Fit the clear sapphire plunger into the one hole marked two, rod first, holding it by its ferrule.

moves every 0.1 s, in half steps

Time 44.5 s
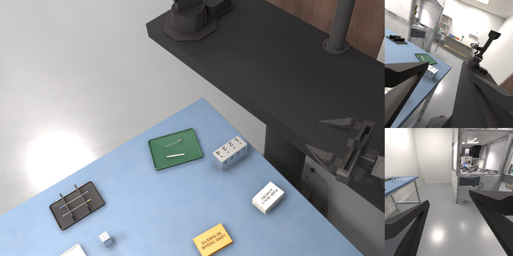C552 R405687585419508442442473577066 L550693391419508558557486581066

R498494501501500502500 L497492499499500503494
L490492496499498503500
L475492493496496501493
L448494489493490499500
L421496485490484496494
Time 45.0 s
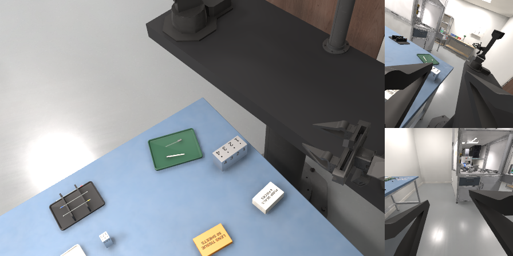C552 R405687585419508442442473577066 L546693391418510556554486583048

L393500485486478491500
L371502485486472486494
L349506489486464482500
L332508496487458479494
L323514511488452475500
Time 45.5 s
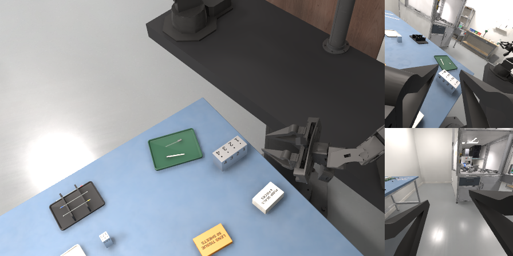C552 R405687585419508442442473577066 L519697389410526535534489594036

L321518527490450470494
L328528545494448464500
L339536560498446462494
L355546578501444459500
L372552590502446456500
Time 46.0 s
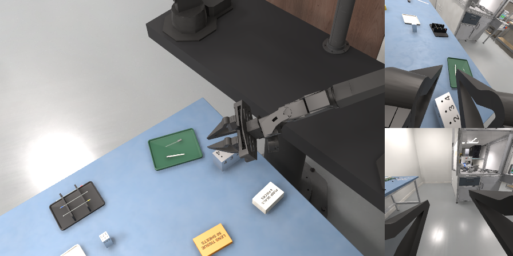C552 R405687585419508442442473577066 L486707399415552500494490599024

L397562604507452454500
L419564610510454455500
L441558606512460461500
L459550596510466466500
L474536580510476472500
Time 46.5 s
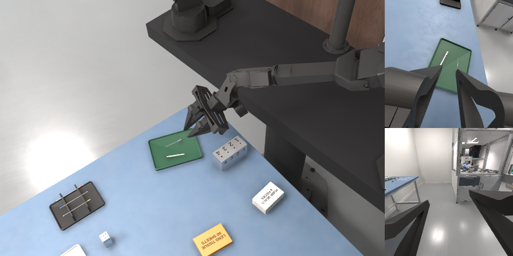C552 R405687585419508442442473577066 L473722419438576482463492593024

L482522557508484482500
L486506536507490491500
hold
hold
hold
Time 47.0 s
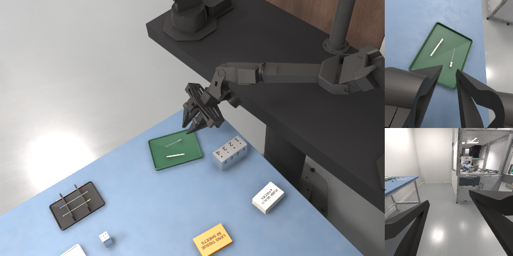C552 R405687585419508442442473577066 L472727425445581481457493590024

hold
L493480505501500504500
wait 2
L487482501501500504493
L478488500
L471496497501502504500
L464502495
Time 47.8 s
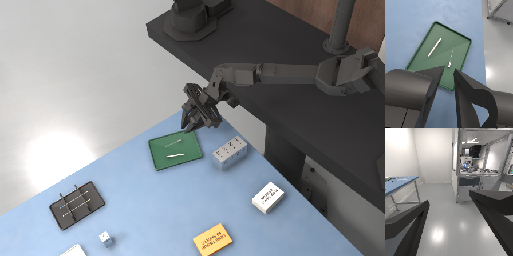C552 R405687585419508442442473577066 L470728425446582481458493590017

L463506493502502506500
L468510496502502506500
L478510498
L485508500
L489502500501500504500
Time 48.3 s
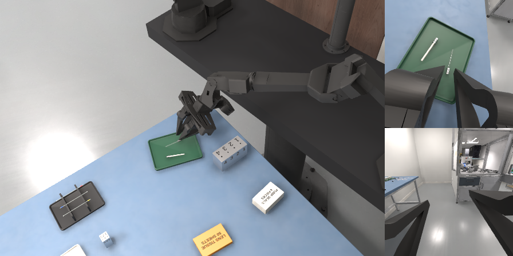C552 R405687585419508442442473577066 L466734425446582482459493591017

L493498499501500504500
hold
L493488499
hold
hold
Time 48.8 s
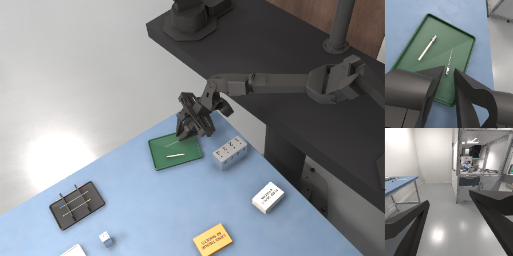C552 R405687585419508442442473577066 L465736425445582482459492591017

L494492496
L496498495501500502500
L496502495
L496502495500498500500
L497498497
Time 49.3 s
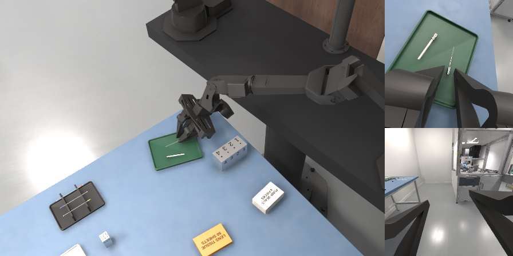C552 R405687585419508442442473577066 L466737425446582482459493591017

hold
hold
L497492497501500502484
hold
hold
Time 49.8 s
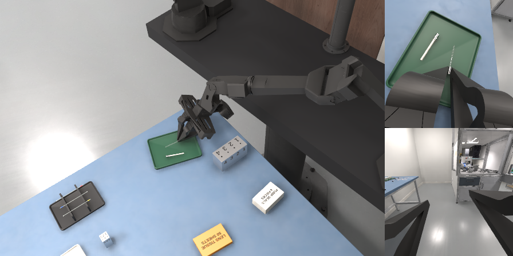C552 R405687585419508442442473577066 L465738424446582482459493591005

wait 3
L494460500503500507500
L492430501503500512500
L494406500499504513500
L499384498493510514500
L509370496483520511500
L519368494473530507500
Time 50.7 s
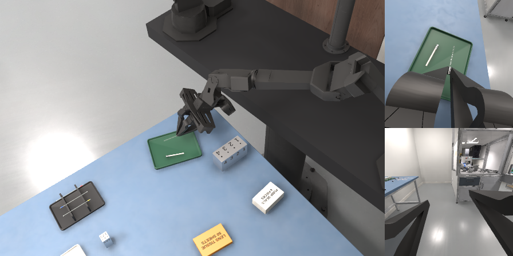C552 R405687585419508442442473577066 L466728423444580481466498594005

L529372493461540500500
L536378488450548494500
L543390485441554487500
L548404481434558481500
L554414478428564475500
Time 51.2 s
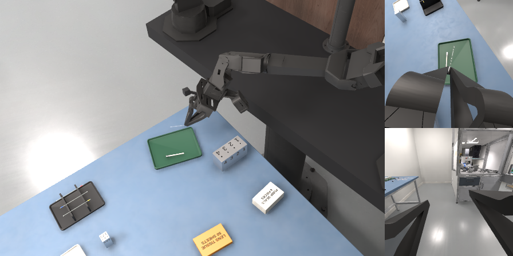C552 R405687585419508442442473577066 L474715420445578471505538592005

L559418476423566469500
L561418475420568463500
L563420475421568459500
L564426472421568454500
L563432470422566450500
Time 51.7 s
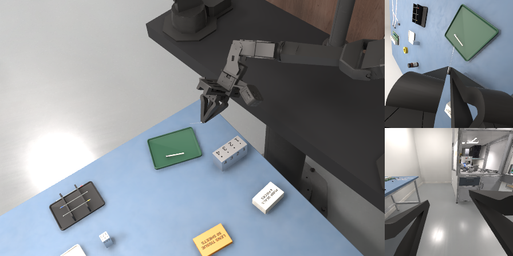C552 R405687585419508442442473577066 L485708416451574455556567549005

L563442468423562447500
L560450472426558444500
L556460473430554444500
L552466475436548444500
L547476477444540447500
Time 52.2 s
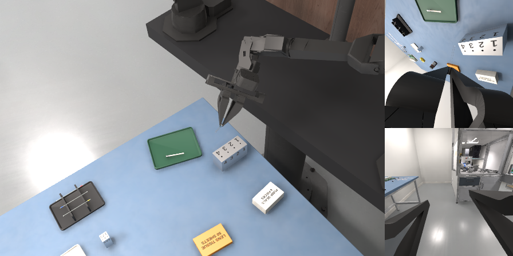C552 R405687585419508442442473577066 L498706410460565435591535479005

L539486480450534451500
L531498485459528458500
L524510490466522464500
L515512494477512475500
L509512494485506484500
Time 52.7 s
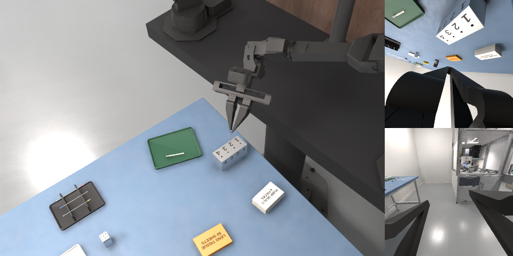C552 R405687585419508442442473577066 L503709408466558426591501459005

hold
L501496497
hold
hold
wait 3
L499496503
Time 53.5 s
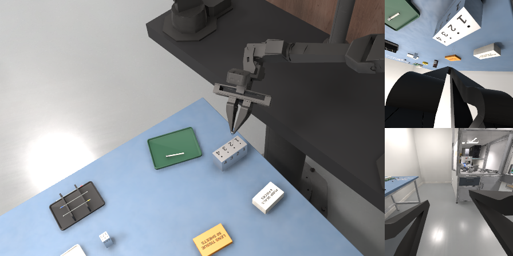C552 R405687585419508442442473577066 L503710407467558425591498459005

L501500504501502502500
L501506504
L500510506
L500510506501500504500
L500510504
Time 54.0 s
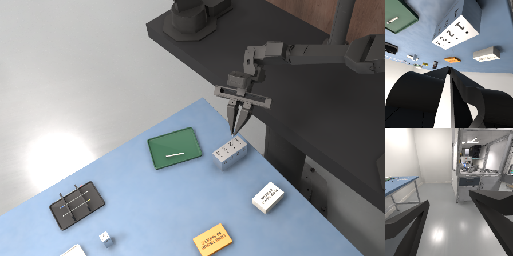C552 R405687585419508442442473577066 L504713408467558425591499459005

L500506504
L499502503
L497498503501502502500
hold
hold
hold
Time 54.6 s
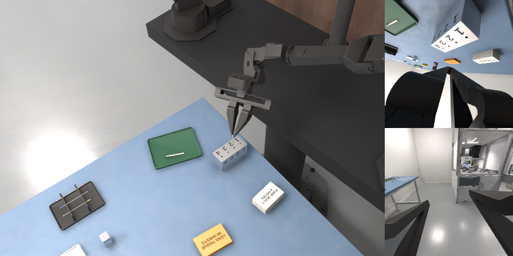C552 R405687585419508442442473577066 L504715408467558426591499459005

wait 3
L501494502502502499500
L501496504500504496500
L501496504
hold
hold
L499496503
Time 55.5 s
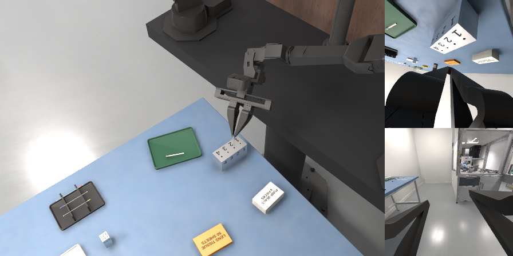C552 R405687585419508442442473577066 L504715408468559426590496458005

L499498503
L499500503500500500500
L499500503
L499500503500500500500
L499500503
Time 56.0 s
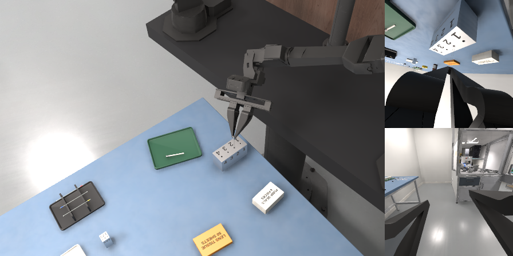C552 R405687585419508442442473577066 L504716408468559426590496458005

hold
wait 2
L498496501
L498498501
L498504501500502504500
L498508501
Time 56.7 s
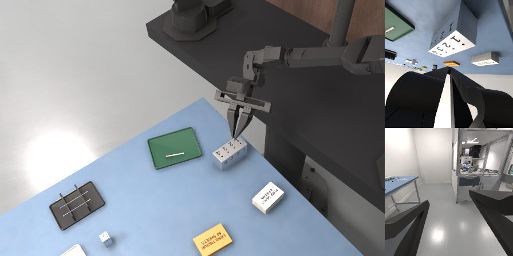C552 R405687585419508442442473577066 L504718408468559426591496458005

L498512501500502506500
L498514501
L498518501
L497522499
L497522499
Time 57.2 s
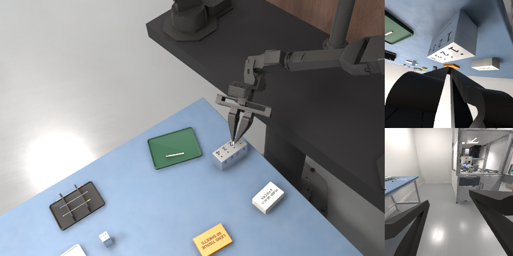C552 R405687585419508442442473577066 L504722408467559426591498458005

L497522499
L497520499
L498516501
L497512499
L497506499
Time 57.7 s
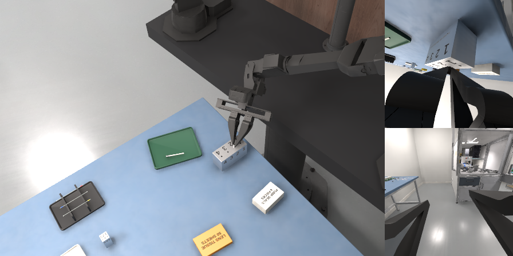C552 R405687585419508442442473577066 L504726408467558426591498458005

hold
hold
L498494501501500502500
L498486501501502504525
L498482501
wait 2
L499480503
L499466503504500505500
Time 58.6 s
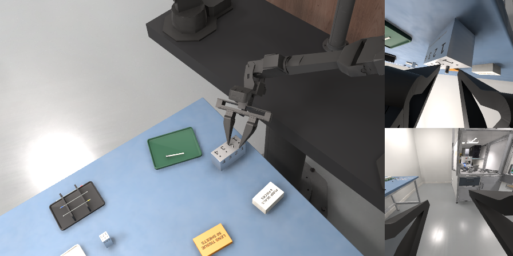C552 R405687585419508442442473577066 L504726408466558426590499457030

L497450503505500507500
L501432513
L503412523
L509402539504500511500
L514398550
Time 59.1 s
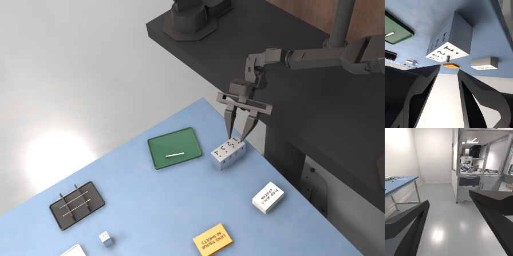C552 R405687585419508442442473577066 L505720410467559426591498458030

L519400557
L521402558
L522406556506500509500
L522416549
L518436540505500507500
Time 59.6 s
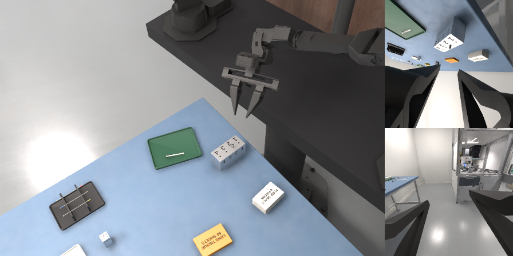C552 R405687585419508442442473577066 L510708421466558426590499457030

L512454530
hold
hold
hold
hold
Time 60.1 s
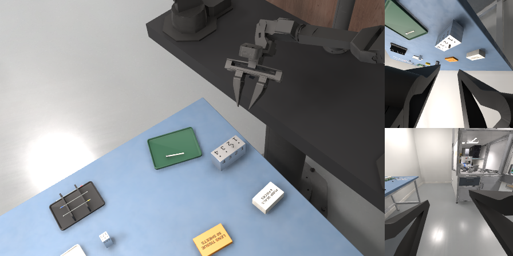C552 R405687585419508442442473577066 L512706424466559426590499457030

hold
hold
hold
hold
hold
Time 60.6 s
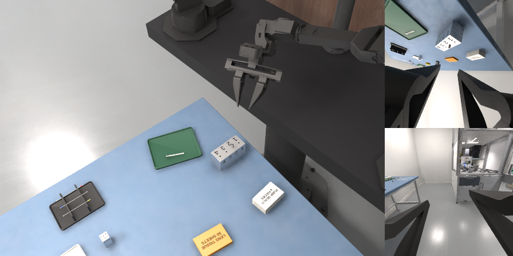C552 R405687585419508442442473577066 L512705424466559426590499457030

done
